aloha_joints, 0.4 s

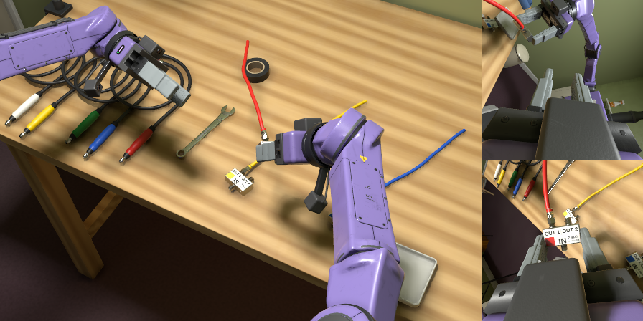R joints 112 19 60 65 142 63 135, 628 12 980, 6 70 -71, 77 -48 -42, 54. L joints 116 44 43 67 58 -103 -13, 578 189 1063, -12 -99 -7, -48 0 88, 32. Torso joints 661. Camera 92 -437 1865, 43 44 -79, 63 -77 -8
[2.033, 0.766, 0.758, 1.171, 1.019, -1.791, -0.219, 0.34, 1.962, 0.331, 1.044, 1.129, 2.478, 1.107, 2.351, 0.57, 0.661]

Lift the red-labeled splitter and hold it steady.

[1.800, 0.787, 0.902, 1.143, 1.251, -1.814, -0.446, 0.34, 1.923, 0.499, 1.225, 1.357, 2.600, 0.949, 2.548, 0.47, 0.661]
